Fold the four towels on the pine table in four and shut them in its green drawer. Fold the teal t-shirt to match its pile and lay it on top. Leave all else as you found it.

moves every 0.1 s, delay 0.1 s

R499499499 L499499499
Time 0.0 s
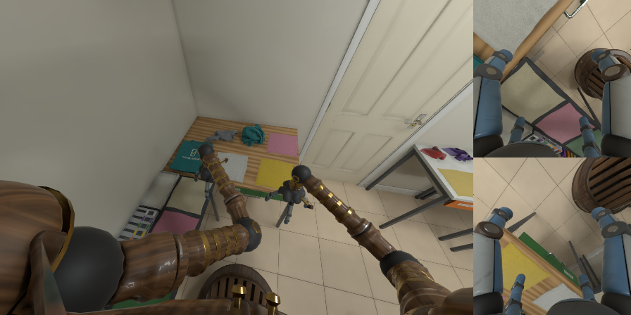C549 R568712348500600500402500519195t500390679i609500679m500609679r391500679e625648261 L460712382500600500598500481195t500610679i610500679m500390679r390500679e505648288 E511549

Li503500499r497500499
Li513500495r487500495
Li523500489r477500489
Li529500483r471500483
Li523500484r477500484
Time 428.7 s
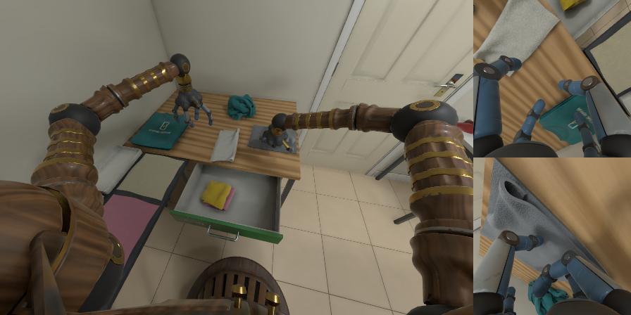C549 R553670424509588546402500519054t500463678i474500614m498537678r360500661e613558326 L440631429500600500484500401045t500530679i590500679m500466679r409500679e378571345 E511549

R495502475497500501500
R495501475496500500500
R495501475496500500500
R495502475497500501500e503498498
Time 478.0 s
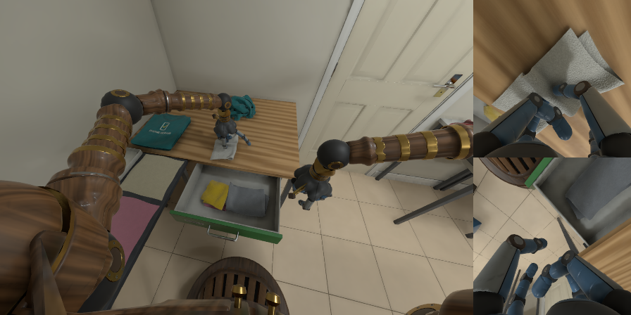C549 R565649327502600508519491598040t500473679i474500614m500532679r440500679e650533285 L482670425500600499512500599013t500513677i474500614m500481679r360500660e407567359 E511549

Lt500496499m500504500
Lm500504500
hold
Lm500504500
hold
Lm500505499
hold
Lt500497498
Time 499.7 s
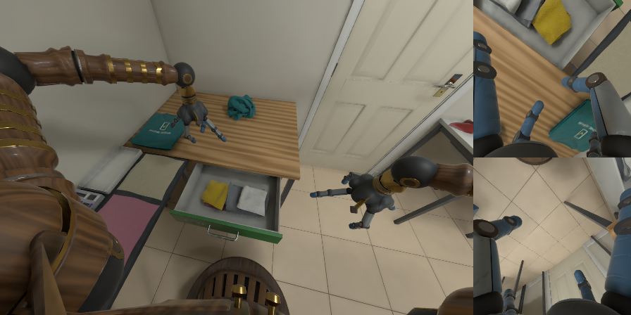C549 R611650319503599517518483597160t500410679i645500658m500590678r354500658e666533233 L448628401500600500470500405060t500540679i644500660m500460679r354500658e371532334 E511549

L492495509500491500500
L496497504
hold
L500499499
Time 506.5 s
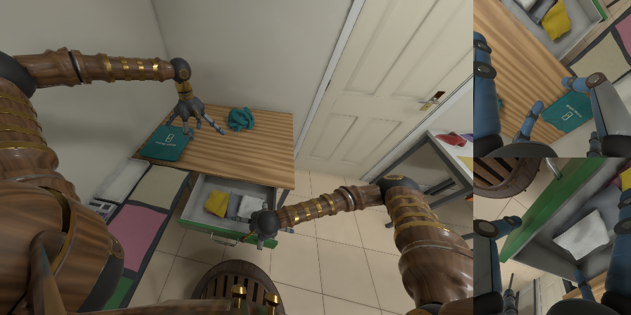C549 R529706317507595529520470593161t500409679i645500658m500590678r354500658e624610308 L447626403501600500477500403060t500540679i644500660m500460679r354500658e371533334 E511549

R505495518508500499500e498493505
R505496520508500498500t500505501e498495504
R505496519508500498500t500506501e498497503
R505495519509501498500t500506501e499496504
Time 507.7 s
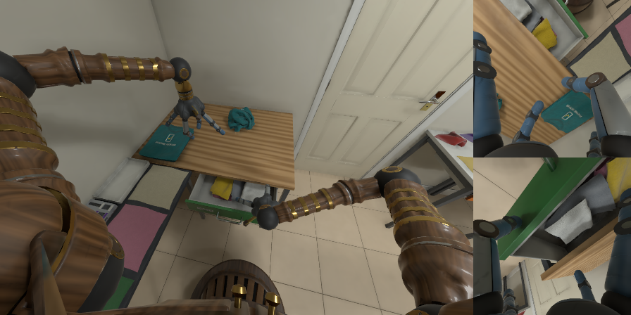C549 R535700342513581557518442579160t500411679i645500658m500590678r354500658e622605313 L447626403501600500477500403060t500540679i644500660m500460679r354500658e371533334 E511549

R505497519505500499500
R505498519506499499500
R505498519505499499500e500494503
R505498518505500499500e499494504
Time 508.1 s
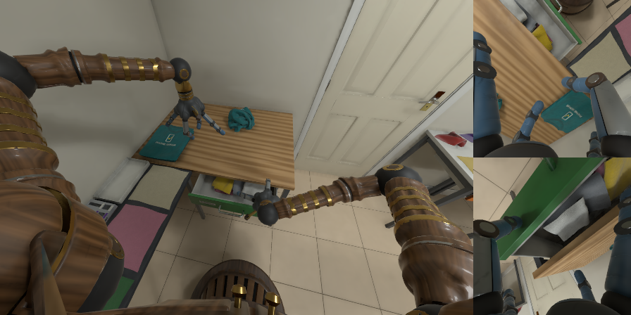C549 R537700351514577562516436575159t500411679i645500658m500590678r354500658e622603314 L447626403501600500477500403060t500540679i644500660m500460679r354500658e371533334 E511549

R505497518505500499500e499496503
R505497518505500499500t500504500e499497502
R506498519506500499500t500503500e499497502
R505498519506500499500e498498502
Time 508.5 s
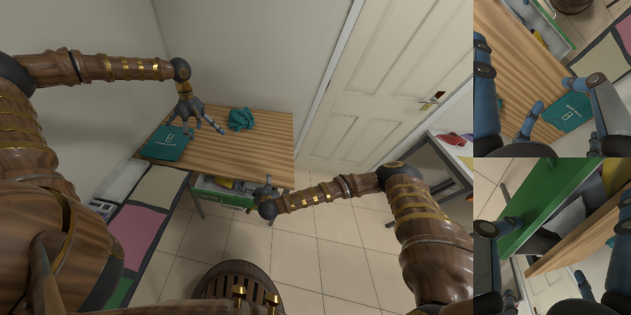C549 R539699360515572568516431570159t500411679i645500658m500590678r354500658e621601315 L447626403501600500477500403060t500540679i644500660m500460679r354500658e371533334 E511549

R505498519504500499500e499497502
R505498519504500499500e499497502
R506499520e499497502
R505499520503500500500t500503501e499497502
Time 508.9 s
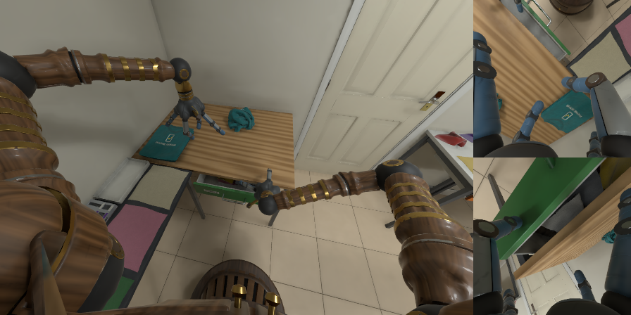C549 R541698368516569571515427567159t500411679i645500658m500590678r354500658e621600315 L447626403501600500477500403060t500540679i644500660m500460679r354500658e371533334 E511549

R505499519503499500500e499496502
R505499519503499499500e499497502
R505499519503500499500e499498502
R505499518503500499500t500502500e497498503
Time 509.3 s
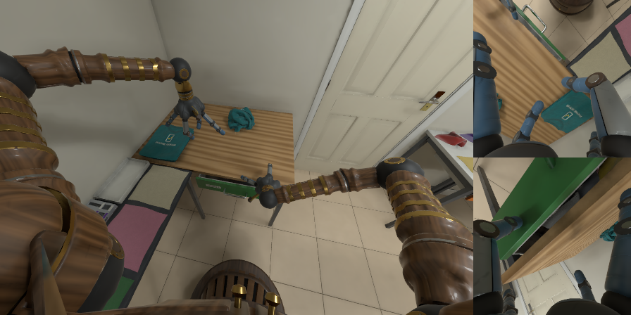C549 R543698377517566573514425565159t500411679i645500658m500590678r354500658e621598316 L447626403501600500477500403060t500540679i644500660m500460679r354500658e371533334 E511549

R504499515503500500500e498498502
R504499511
Rt500501500
R501500501
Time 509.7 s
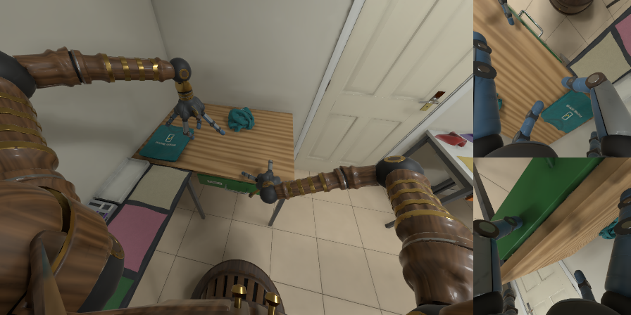C549 R544698382517565574514424563159t500411679i645500658m500590678r354500658e620598317 L447626403501600500477500403060t500540679i644500660m500460679r354500658e371533334 E511549

hold
Rt500501500
hold
R501499501
R502499502t500500501
R502500504
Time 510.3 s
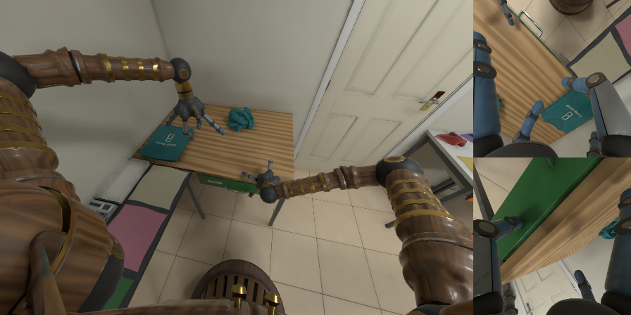C549 R544698383517565574514424563159t500411679i645500658m500590678r354500658e620598317 L447626403501600500477500403060t500540679i644500660m500460679r354500658e371533334 E511549

R502500506
R502499506
R503499506t500501500
R502499505t500500499
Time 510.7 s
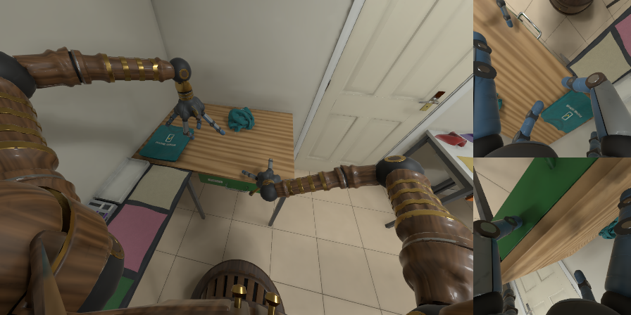C549 R545698385517565574514424563159t500411680i645500658m500590678r354500658e620597317 L447626403501600500477500403060t500540679i644500660m500460679r354500658e371533334 E511549

R502499505501500500500t500499499
R501499503e497498503
R501499502
hold
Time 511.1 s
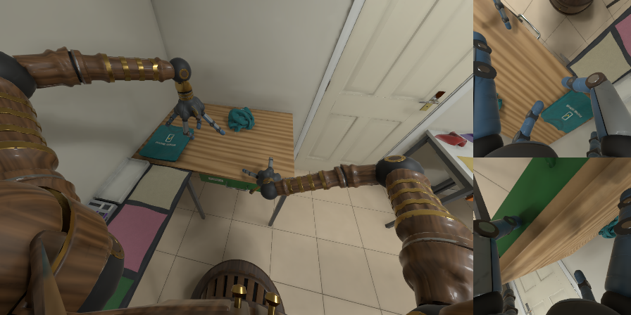C549 R545697387517564575514423563160t500410679i645500658m500590678r354500658e620597317 L447626403501600500477500403060t500540679i644500660m500460679r354500658e371533334 E511549

hold
R501500500
Rt500502500
Rt500502501
hold
Rt500502501
hold
R502499501t500503500
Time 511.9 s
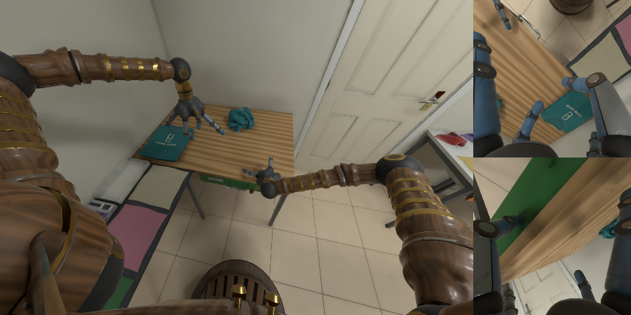C549 R545698388517565574514424563161t500409679i645500658m500590678r354500658e620596317 L447626403501600500477500403060t500540679i644500660m500460679r354500658e371533334 E511549

R502499502
hold
R501500502
hold
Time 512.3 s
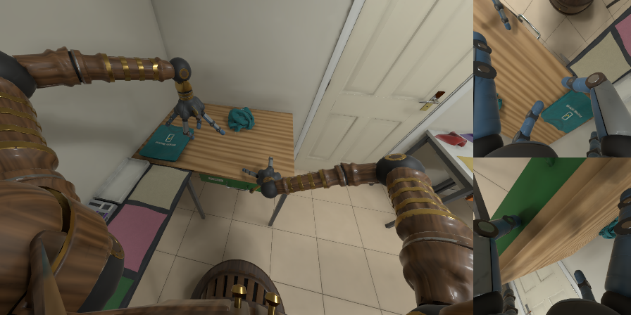C549 R545698388517565574514424563162t500409679i645500658m500590678r354500658e620596317 L447626403501600500477500403060t500540679i644500660m500460679r354500658e371533334 E511549

Rt500504501
Rt500505501
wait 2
R500497495501500500500t500505501
R499495489
R499494486500500500500t500504500
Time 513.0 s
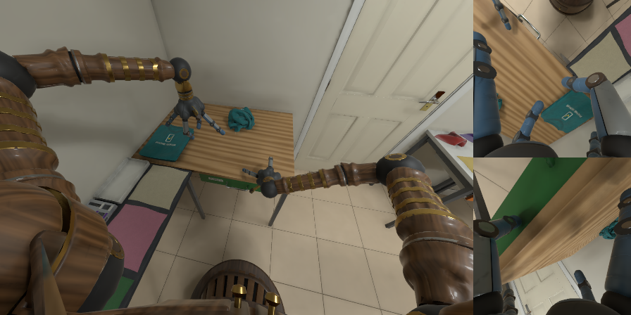C549 R545697387517565574514424564158t500412679i645500658m500590678r354500658e621596317 L447626403501600500477500403060t500540679i644500660m500460679r354500658e371533334 E511549

R498494484499500500500t500499499e500497501
R497494485499500500500t500497499
R497495486499500500500t500496500
R499497491
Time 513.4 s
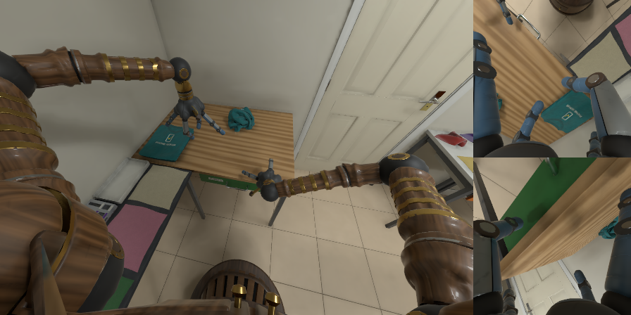C549 R544695381516566573514425565158t500412679i645500658m500590678r354500658e622595317 L447626403501600500477500403060t500540679i644500660m500460679r354500658e371533334 E511549

Rt500499500
hold
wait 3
L502499498
L503499498
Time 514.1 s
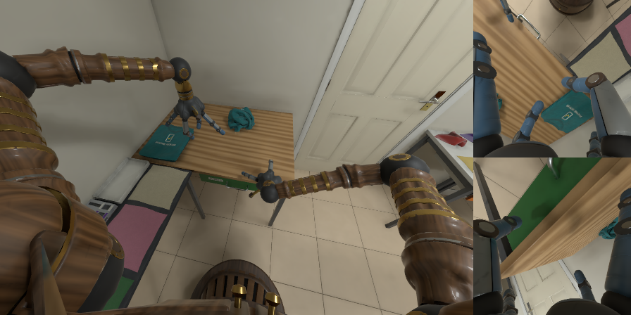C549 R544694379517567573514426565160t500410679i645500658m500590678r354500658e622595316 L447626403501600500477500403060t500540679i644500660m500460679r354500658e371533334 E511549

hold
hold
hold
R501491497496500501500t500505500m500494500 L501500497500502500500
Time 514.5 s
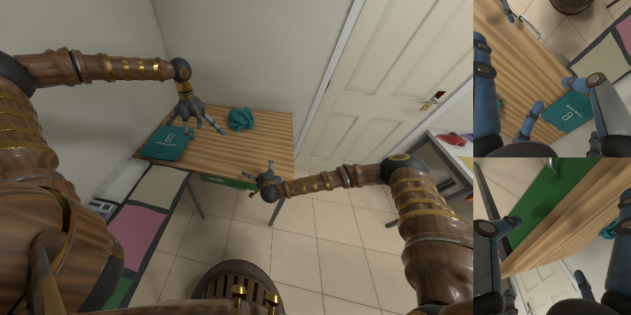C549 R544694379517567573514426565160t500410679i645500658m500590678r354500658e622595316 L447626403501600500477500403060t500540679i644500660m500460679r354500658e371533334 E511549

R503482495492500502500t500511500m500488500e509479500 L501501496501506500500
R506473493488500503500t500512500m500487500e513465500 L502503495501510501500
R508467492485500503500m500487500e516458498 L502505494500512501500
R508465492483500504500t500504500m500487500e517458495 L502506494500513500500
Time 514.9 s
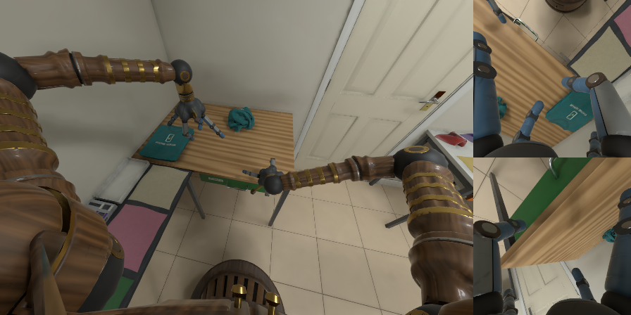C549 R546684376514578561517438576135t500422679i645500658m500577678r354500658e627582316 L447628401500600500464500407060t500540679i644500660m500460679r354500658e370534334 E511549

R508466493483500504500t500503500m500487500e513459495 L502506495500513500500
R508469494485497502500t500505500m500488500e510462495 L502506495500513500500
R508473495487494501500t500508500m500488500e510465494 L502506495500512500500
R508479495490490500500t500511500m500488500e508469493 L501506495500511500500
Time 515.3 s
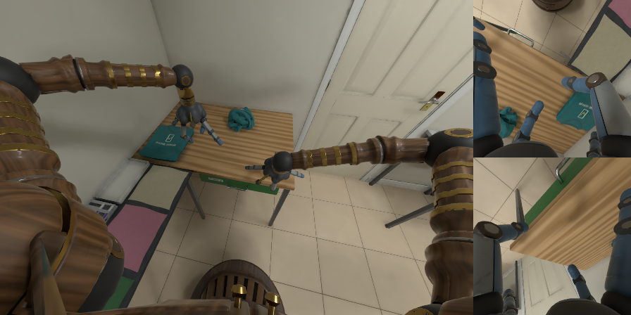C549 R549672373509590542515457589115t500428679i645500658m500562678r354500658e633566313 L448631400500600500447500415060t500540679i644500660m500460679r354500658e369537334 E511549

R509482497492486499500t500512500m500488500e507471493 L501505496501511500500e501505502
R509485498493484498500t500512500m500489500e506472493 L500505496501511500500
R509486499494484498500t500512500m500489500 L500505496500511500500
R510488498494484498500t500512500m500489500 L501507496500511500500
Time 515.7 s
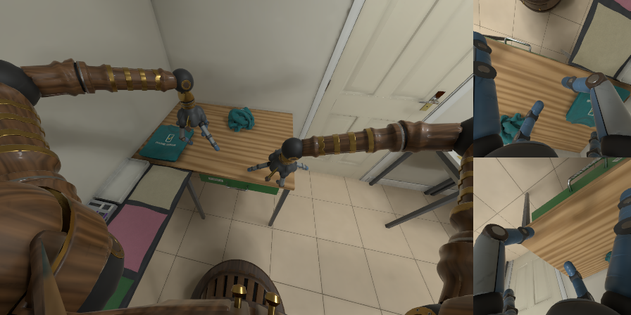C549 R552666372503594534492466594086t500443679i645500658m500548679r354500658e635554310 L448634398500600500433500426060t500540679i644500660m500460679r354500658e368539334 E511549

R510487498494484498500t500512500m500496500 L501506497500511500500
R509487498494484498500t500512500m500496500 L501505497500512501500
R509487499494484497500t500501500e500482496 L500505496500512501500
R509488498494484497500t500503499i497500502m500490498r503500503e497483498 L501506496500511500500
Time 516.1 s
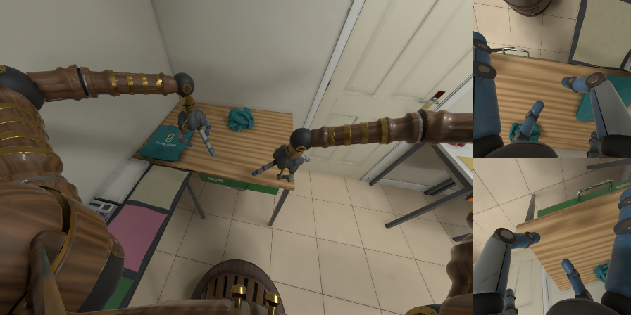C549 R555660371499597526468475591066t500456679i645500658m500542679r354500658e637545306 L448637397499600500420500439060t500540679i644500660m500460679r354500658e368542334 E511549

R508488498494485498500t500504500i501500500m500498500r500500499e499486497 L501506496500511500500
R509488498494485498500t500506499i500500501m500496499r501500501e500490497 L500506496500511500500
R509488498494484498500t500500501i502500498m500503501r499500499e499491498 L501506497500511500500
R509487499495484498500t500501500m500500501e500495498 L501506497500511500500
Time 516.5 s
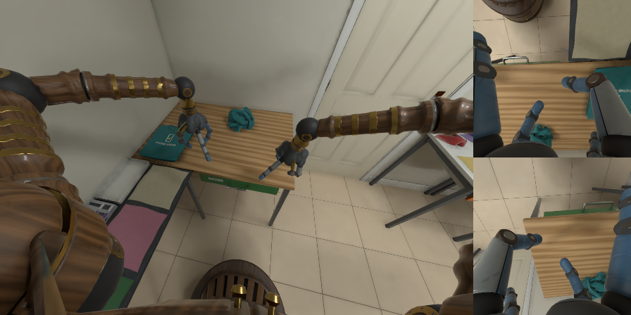C549 R559655371497599517446484583059t500459678i646500658m500538678r357500660e637538304 L448640396500600500411500454060t500540679i644500660m500460679r354500658e367544334 E511549

R508487499495484497500t500504498i498500502m500494498r499500499e500497499 L501505496500511500500
R509488498494484497500t500502500i503500497m500501500r498500498e498498501 L500505496500511500500
R509488498494484497500r497500497e497497502 L500506497500511500500
R508488498494485498500i504500496 L500506497500511500500
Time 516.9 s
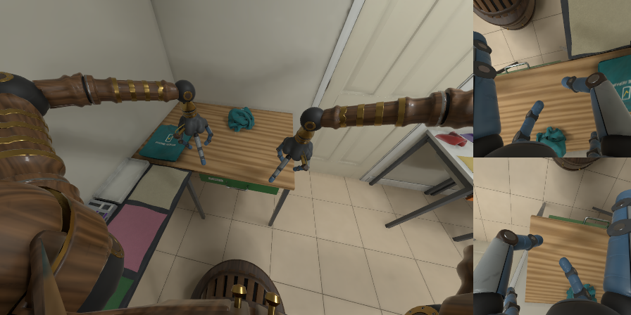C549 R563650370498600508426493567057t500461678i642500661m500537678r357500661e637535303 L448643395500600500405500470060t500540679i644500660m500460679r354500658e367546334 E511549

R508488498494485498500i505500496m500502501r496500496 L501506496501511500500
R507491499496488498500 L501505496501509500500
R505493498497491498500i504500496r496500496 L501503497500506500500e503501503
Ri501500499r497500497
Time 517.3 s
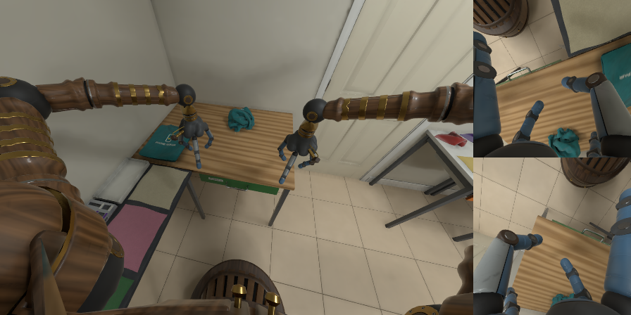C549 R565646369500600501415499552060t500460679i646500658m500540679r357500660e637535303 L448646394500600500401500483060t500540679i644500660m500460679r354500658e366548334 E511549

R501498499 L500499499
hold
R501499499500500500500r497500497
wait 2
Rr497500497
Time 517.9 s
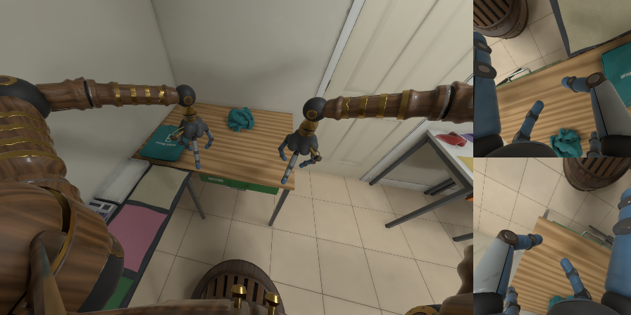C549 R566646369500600500414500552060t500460679i646500657m500540679r359500662e637535303 L448646394500600500401500484060t500540679i644500660m500460679r354500658e366547334 E511549

B503501500
Rr497500497 B507502500
R500500500r497500497 B513503500
Rr494500494 B518505500
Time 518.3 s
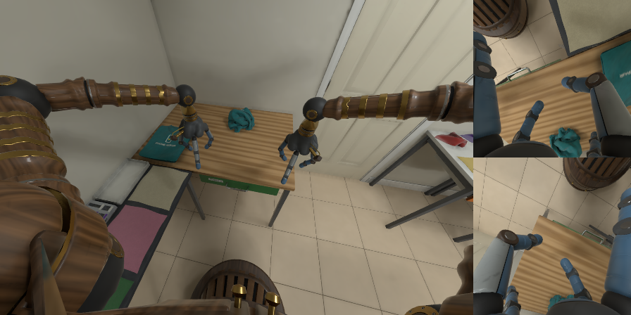C549 R566645370500600500414500552060t500460679i646500657m500540679r361500663e637535305 L448646395500600500401500484060t500540679i644500660m500460679r354500658e367548336 E511549

B523507500
B527508500
B531509501
B535510501
